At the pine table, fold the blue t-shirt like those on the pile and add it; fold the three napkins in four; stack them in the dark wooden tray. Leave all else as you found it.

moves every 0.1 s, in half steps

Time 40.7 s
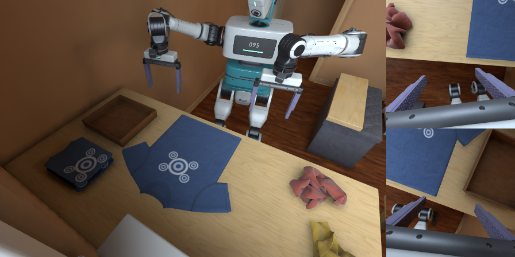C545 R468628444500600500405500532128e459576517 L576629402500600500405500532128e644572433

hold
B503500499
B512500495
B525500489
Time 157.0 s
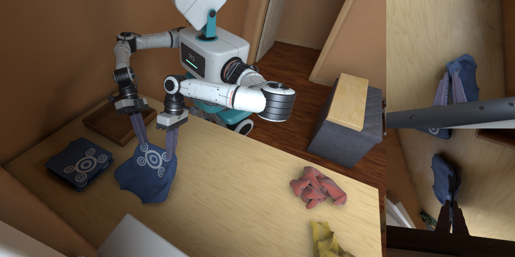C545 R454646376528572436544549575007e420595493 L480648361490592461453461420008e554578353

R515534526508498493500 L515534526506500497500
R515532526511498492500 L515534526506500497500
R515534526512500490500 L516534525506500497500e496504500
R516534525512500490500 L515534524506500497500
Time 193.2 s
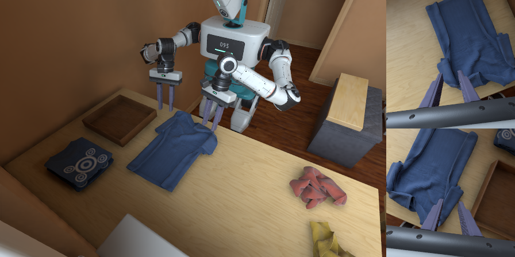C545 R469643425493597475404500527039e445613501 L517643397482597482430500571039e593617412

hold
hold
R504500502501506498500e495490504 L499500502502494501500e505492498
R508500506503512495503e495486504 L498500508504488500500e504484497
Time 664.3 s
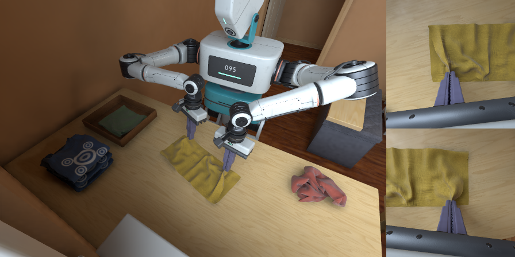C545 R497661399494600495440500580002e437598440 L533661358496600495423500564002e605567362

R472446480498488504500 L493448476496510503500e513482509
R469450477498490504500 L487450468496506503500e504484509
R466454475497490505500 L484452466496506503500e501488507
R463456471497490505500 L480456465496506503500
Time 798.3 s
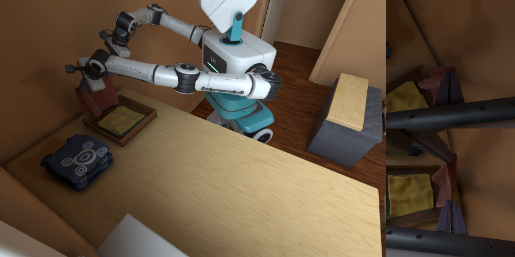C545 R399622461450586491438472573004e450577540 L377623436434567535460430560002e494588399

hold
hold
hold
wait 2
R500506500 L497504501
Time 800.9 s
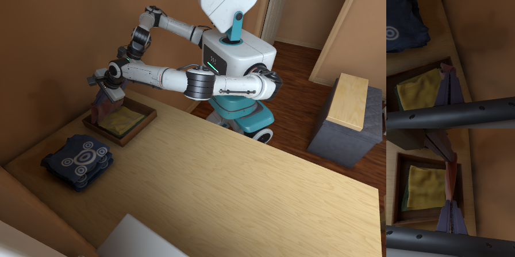C545 R414633451450586488429468563004e448578535 L396634423438575521443438554002e505578376

R517514489504500502500 L518516487497498494500e506490497
R514514491 L515514490498498495500
R512512490 L511512492
R508510493 L507510495499498497500
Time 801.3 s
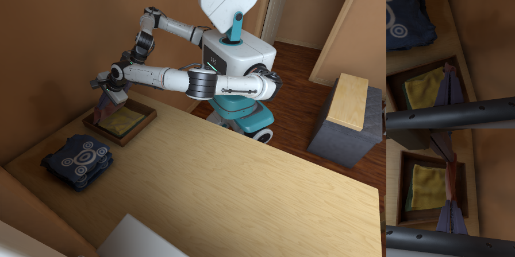C545 R417636449449585489430466563004e447579532 L399637421440577519441440554002e506577374

R506506497502502501500 L505506496
R503504499
hold
hold
hold
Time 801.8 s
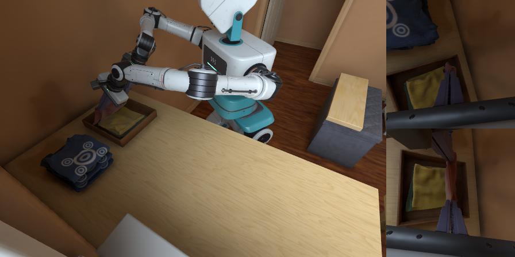C545 R418637449449585490430465563004e447579531 L399637421440578519440441554002e506577374

R504502497 L503502499498500499500
R506506497 L506506497
R510512494 L510512494499500497500
R514516491 L514518491499500497500
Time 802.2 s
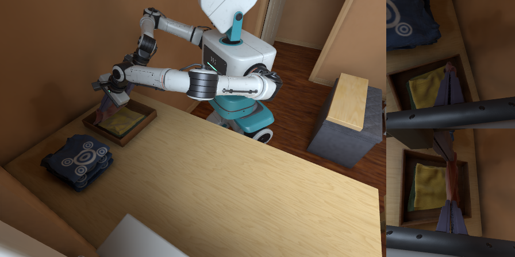C545 R419638448449585490430465563004e447579530 L401639420441579518439442554002e507577373

R515518490502500501500 L515520490497500496500
R515518490 L515518490497498496500
R516520491 L515518490497498496500
R515520492 L514520491497500496500
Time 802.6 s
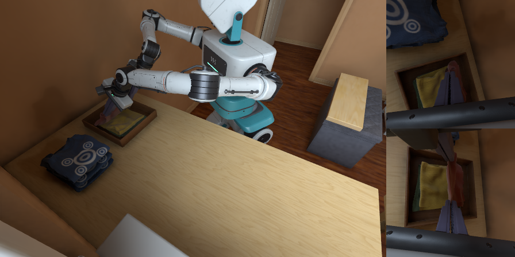C545 R423643446448585491431465563004e446580526 L404644418443580516437444555002e508577372

R514520491502502501500 L514520491497500496500
R514520491 L515520490498498495500
R515518490502500501500 L515518490498498495500
R514518491502500501500 L514518491498500495500
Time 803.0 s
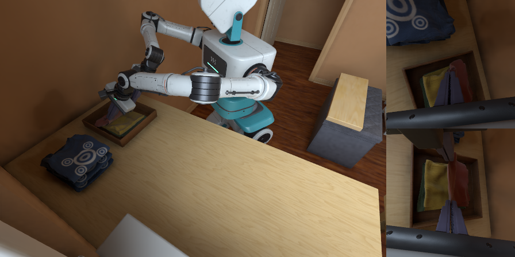C545 R426647444447585492431463563004e446581523 L408648416446583515435447555002e509577370

R514520491504502502500 L512520490498500495500
R514520491 L514522491498498495500
R514518491502500501500 L514520491497498496500
R514518491 L514518491497500496500
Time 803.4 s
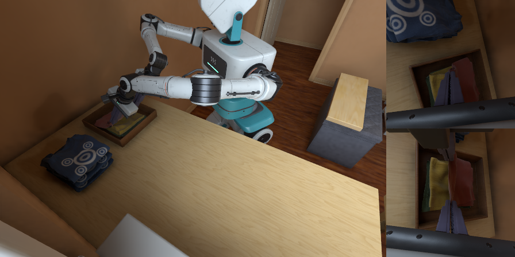C545 R429651442446584494432461563004e445583518 L410652414448584513433450555002e509578369

R515520490 L515520490498500495500
R514520491 L516522491498498495500
R513516493 L513516493497498496500
R510512494 L510512494
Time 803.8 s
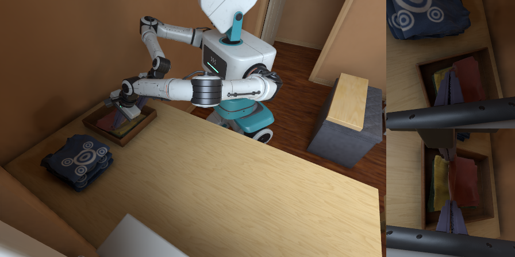C545 R432655440447584494432461562004e445584515 L413656412451586512431453555002e510578368

R507508495 L507510495498500499500
R505506498 L505506496
R503504499
L500502500
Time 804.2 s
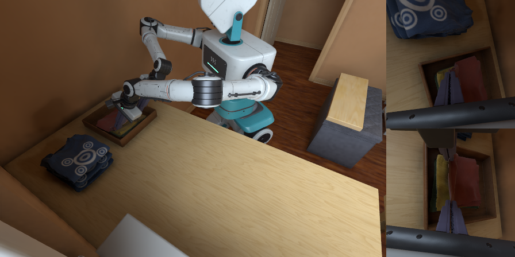C545 R433657439446584494432461562004e445585513 L414657411451586512431453555002e510579367

hold
L500500500
hold
L500500500
R502502501 L501504498
R503506499 L503506499499500497500
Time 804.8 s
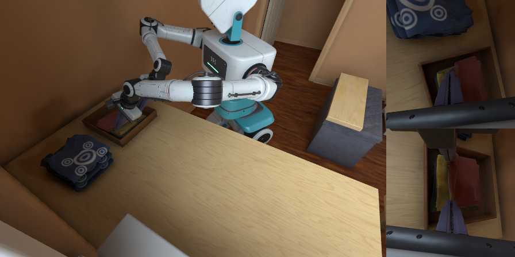C545 R433657439447584494432461562004e445585513 L414658411451586512431454556002e510579367

R504512497 L504510497
R506514497 L505512496
R506512497 L506512497498500499500
R504508497 L504510497e501494503
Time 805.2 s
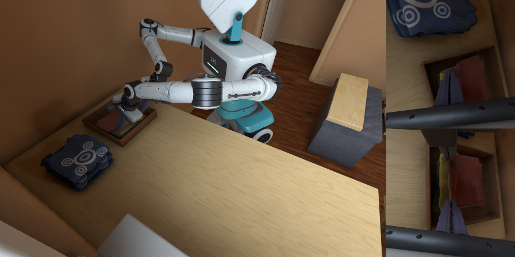C545 R434659439447584494432461562004e445586512 L416660411452587511430455556002e510579367

R501506498 L503506499
L500504500
R502502501 L500502500
hold
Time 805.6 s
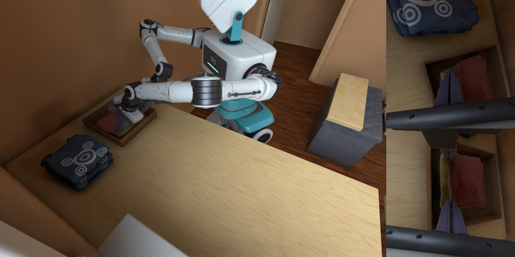C545 R434660439447584494432461562004e445587511 L416661411452587511430455556002e510579367

R500500500
hold
R500498500502500501507 L501500498500498500510
L501498498500498500509
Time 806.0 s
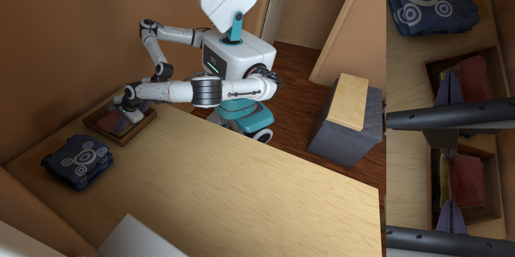C545 R434660439446584494432461562004e445587511 L416661410452587510430455556004e510579367

R503496499500500500515 L503496499500500500517
R504494497 L503496499
R504494497500500500504 L504494497500500500511
R505494496 L505494498
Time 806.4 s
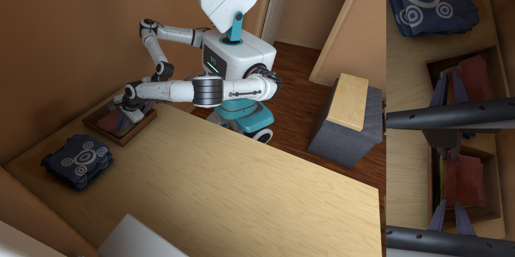C545 R435659438446584495432461562023e445586511 L417660410452587510430455556023e511578367

R508492493 L508492498
R514486491500502500500 L513486493500502500500
R519482490 L517480489
R522476489498500499500 L521476486499500497500
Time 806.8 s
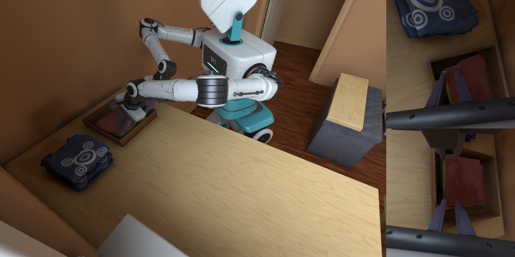C545 R438656436446584495433461563023e446585508 L420657408452587511430455556023e513576365

R524472488497498496500 L524472488497500494500
R526468489497498494500 L524468488495500493500
R526464489495498493503 L525466491495498493503
R525460491493496492500 L527460492492496489500
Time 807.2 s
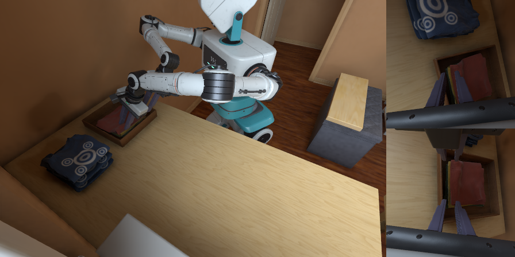C545 R444648434450586491430466563023e447581508 L426649406457590507427461557023e517571363

R527458492494494490505 L529458493490496485505
R527458492494494490500 L526458494491498484500
R523462492494496490506 L524462493491498486500
R519468494494496490500 L520468492492498489500
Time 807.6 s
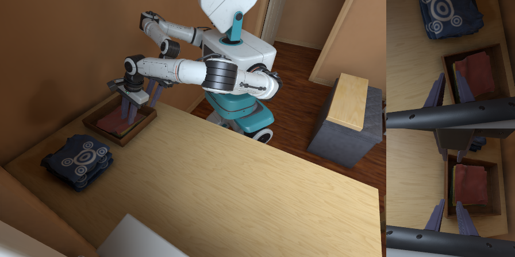C545 R450639432458589485425475561030e447578511 L431640404467594500423473558028e518566366

R514478496495496493500 L514478494495498493500
R508490498 L508490498
L502498501500500500503
L500500500500500500500
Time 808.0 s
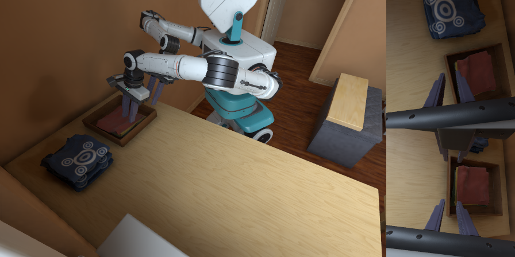C545 R451637432460590483424478561030e447577512 L433638404469595498422476557028e518564367

hold
hold
hold
hold
R503496504501502498504 L510496498499500497503
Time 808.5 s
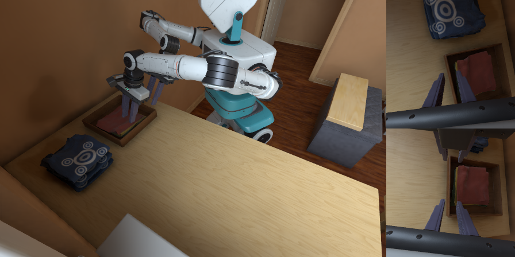C545 R451637432460590483424478561030e447577512 L433638404469595498422476557031e518564367

R504492509499502497513 L523492494497502496512e513486498
R508486515498502495500 L539484491497502496500e526478489
R511480522498502492523 L554482488497504494510
R513478523498502492500 L561480487495504493500
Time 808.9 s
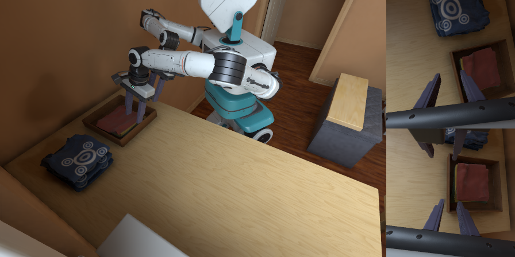C545 R453635434463591483424481562033e447577516 L439635403472596497422479559052e523560365

R513478523498502492518 L561478487495504493509
R513478523498504490500 L561478487495504493500
R513478523498504490509 L562480486496504491510
R513478523498502492500 L562480486496504491500
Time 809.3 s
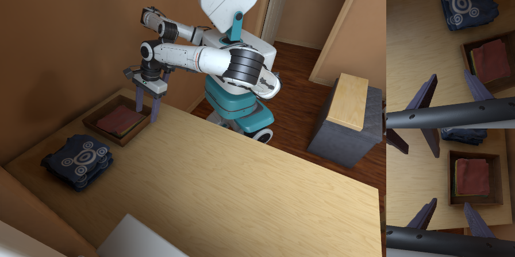C545 R456629440469593482424488564071e448576521 L455630399477597494423486562072e532557361

R513480523498502492510 L559478486495504493510e537482490
R513480523498504490500e506490526 L561478487495504493500
R513478523500504491509 L561480487496504491509
R513478523499502493500 L561480487496504491500
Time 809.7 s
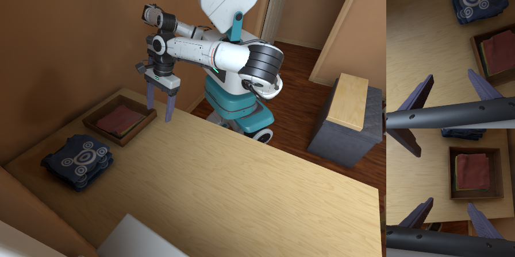C545 R459624445475595481425494566090e449574527 L469626397482598491425492565091e541554358

R513480523498502492507 L557480487495504493506
R509482521498502492500 L551482489495502493500
R508484515499502493500 L541486490497502494503
R505488512 L531490494498502495500
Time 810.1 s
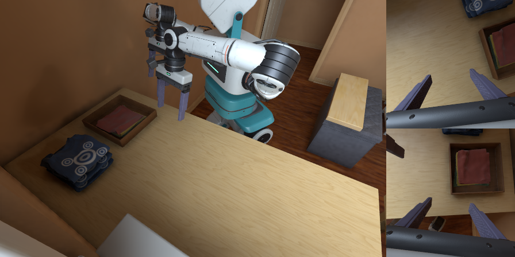C545 R461620450481596480426499567097e449574532 L480621394486598488426498567100e548553355

R504494509499502497500 L521492495497502496500
R503498504 L510496498
R500500500500500500503
hold
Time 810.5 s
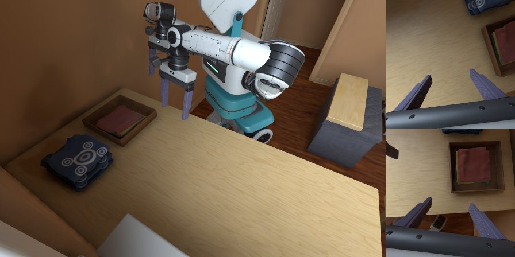C545 R462619451481596479426500568097e449574533 L483620394488598487427500568100e549553355

R500500500
hold
hold
hold
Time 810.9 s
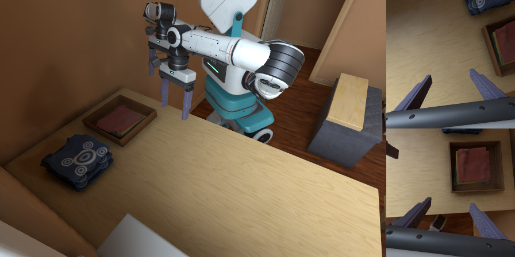C545 R462619451481596479426500567100e449574533 L483620394488598487426500568100e549553355

hold
hold
hold
hold
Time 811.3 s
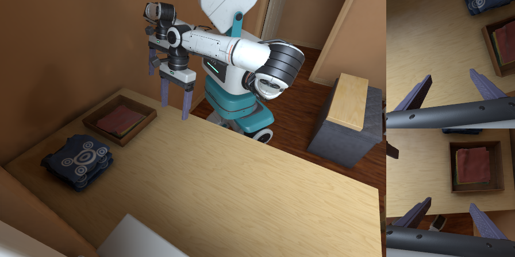C545 R462619451481596479426500567100e449574533 L483621394488598487426500568100e549553355

hold
hold
hold
hold
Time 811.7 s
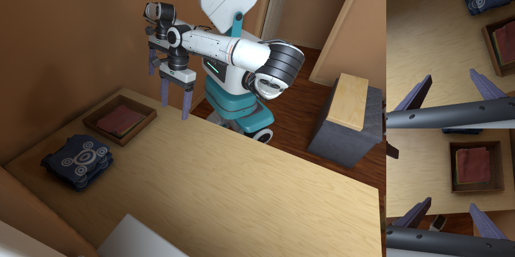C545 R462619451481596479426500567100e449574533 L483621394488598487426500568100e549553355

done
